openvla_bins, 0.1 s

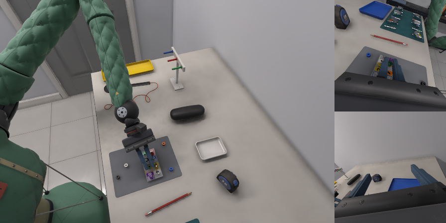R 142 366 317, 73 -44 52, 66 65 -37, 110. L -66 193 684, 39 92 -3, -89 36 -26, 13. Camera 710, -1 -60 -80

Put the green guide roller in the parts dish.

128 128 128 128 128 128 255 140 122 128 128 126 125 0
